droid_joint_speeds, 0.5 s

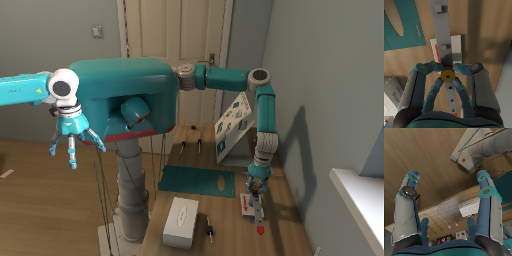R joints 90 66 -62 127 109 -95 4, 338 -199 331, -1 0 -100, 20 98 0, 126, tips 0 -73 123, 72 0 123, 0 72 123, -72 0 123. L joints 76 72 -96 91 -84 63 131, 475 407 107, 0 0 -100, -15 99 0, 30, tips 0 22 122, 22 0 122, 0 -21 123, -21 0 123. Torso joints 461. Base. Camera 1049 -148 780, -79 37 -49, 39 92 5

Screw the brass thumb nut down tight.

[0.00, 0.00, 0.00, 0.00, 0.00, 0.00, 0.00, 0.00, 0.000, 0.000, 0.000, 0.000, 0.000, 0.000, 0.000, 0.000, 0.000, 0.000, 0.000, 0.000, -0.03, 0.00, 0.06, -0.01, -0.01, 0.03, -2.12, 0.72, 0.000, 0.004, 0.002, 0.005, 0.000, 0.003, 0.000, -0.005, 0.000, -0.004, 0.000, 0.000, -0.001, 0.000, 0.000, 0.000]
